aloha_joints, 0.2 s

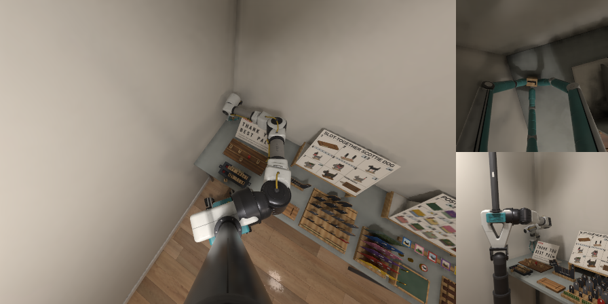R joints 72 34 -96 69 72 -65 -134, 718 -285 25, 16 -6 -99, -98 9 -16, 19, tips 0 -19 199, 15 10 199, -9 6 197. Torso joints 486. Base. Camera 32 -25 1145, 34 -11 -93, -31 -95 0
[1.262, 0.591, -1.669, 1.201, 1.254, -1.140, -2.339, 0.11, 0.000, -0.019, 0.199, 0.015, 0.010, 0.199, -0.009, 0.006, 0.197, 0.486, 0.000, 0.000, 0.000]

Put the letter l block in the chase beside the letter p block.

[1.318, 0.651, -1.648, 1.319, 1.263, -1.216, -2.305, 0.03, 0.000, -0.014, 0.198, 0.011, 0.004, 0.197, -0.009, 0.006, 0.197, 0.486, 0.000, 0.000, 0.000]
